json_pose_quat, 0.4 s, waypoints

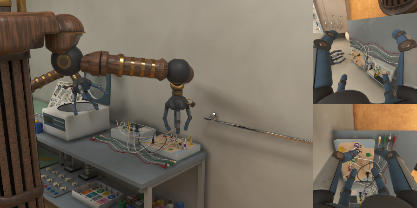R 737 -266 180, -1 0 -100, -70 71 1, 72, tips 0 -47 187, 54 0 188, 0 44 186, -52 0 188. L 521 228 277, 0 -71 -71, -70 51 -50, 195, tips 0 110 179, 109 0 179, 0 -110 179, -110 0 179. Base. Camera -650 -1413 755, 71 66 -24, 68 -73 -1
{"right": {"position": [0.737, -0.266, 0.180], "rotation": [0.003, 0.378, -0.926, -0.002], "gripper": 0.072, "thumb": [0.000, -0.047, 0.187], "index": [0.054, 0.000, 0.188], "middle": [0.000, 0.044, 0.186], "ring": [-0.052, 0.000, 0.188]}, "left": {"position": [0.521, 0.228, 0.277], "rotation": [0.146, 0.350, -0.855, 0.354], "gripper": 0.195, "thumb": [0.000, 0.110, 0.179], "index": [0.109, 0.000, 0.179], "middle": [0.000, -0.110, 0.179], "ring": [-0.110, 0.000, 0.179]}, "base": [0.000, 0.000, 0.000]}

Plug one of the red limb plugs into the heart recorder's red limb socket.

{"right": {"position": [0.738, -0.267, 0.179], "gripper": 0.195, "thumb": [0.000, -0.111, 0.179], "index": [0.144, 0.000, 0.159], "middle": [0.000, 0.110, 0.179], "ring": [-0.139, 0.000, 0.163]}, "left": {"rotation": [0.147, 0.352, -0.855, 0.353], "index": [0.110, 0.000, 0.178], "middle": [0.000, -0.109, 0.178], "ring": [-0.111, 0.000, 0.179]}}
